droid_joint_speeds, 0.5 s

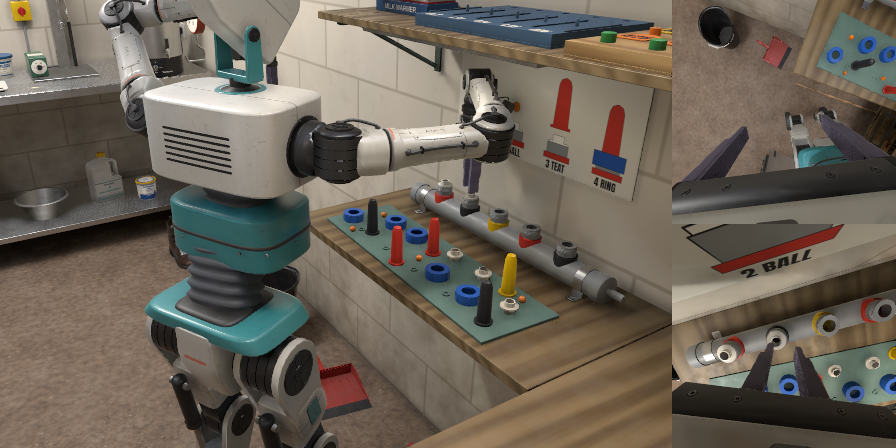R joints 88 43 -79 73 85 -99 81, 560 -309 137, 0 0 -100, -78 -62 0, 35. L joints 145 47 -109 115 -48 97 -116, 328 197 324, 0 0 -100, 0 -100 0, 128. Torso joints 390. Base. Camera -879 -827 718, 76 49 -42, 54 -84 -1

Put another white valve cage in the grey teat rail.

[-0.23, 0.58, 0.07, 0.90, 0.05, 0.09, 0.31, 0.73, 0.00, 0.00, 0.00, 0.00, 0.00, 0.00, 0.00, 0.00, 0.001, 0.000, 0.000, 0.000]
